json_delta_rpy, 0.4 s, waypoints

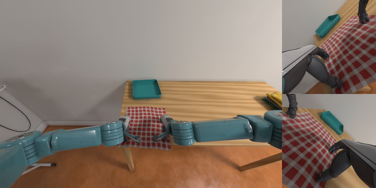R 441 -123 14, 2 1 -100, 100 0 2, 86, tips 15 -4 124, 21 97 125, 4 97 125. L 438 78 14, 2 0 -100, -100 1 -2, 87, tips 15 5 124, 21 -96 126, 4 -99 125. Base. Head 0 43. Camera 173 0 531, 73 0 -68, 0 -100 0

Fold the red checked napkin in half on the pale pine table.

{"right": {"position": {"x": -4.0, "y": 0.0, "z": -2.0}, "rotation": {"roll": 0.0, "pitch": 0.6, "yaw": -0.3}, "thumb": {"thumb_x": -0.2, "thumb_y": -0.3, "thumb_z": 0.7}, "index": {"index_x": -0.1, "index_y": 0.2, "index_z": 0.0}, "middle": {"middle_x": -0.1, "middle_y": 0.5, "middle_z": -0.8}}, "left": {"position": {"x": -6.0, "y": 0.0, "z": -2.0}, "rotation": {"roll": -0.3, "pitch": 0.6, "yaw": 0.5}, "grip": 0.86, "thumb": {"thumb_x": 0.0, "thumb_y": -3.6, "thumb_z": 1.2}, "index": {"index_x": -0.1, "index_y": -0.2, "index_z": 0.0}, "middle": {"middle_x": 0.0, "middle_y": 3.3, "middle_z": 0.5}}, "base": {"forward": 0.1, "left": 0.1, "turn_left": 0.0}, "head": {"pan": 0.8, "tilt": 0.1}}
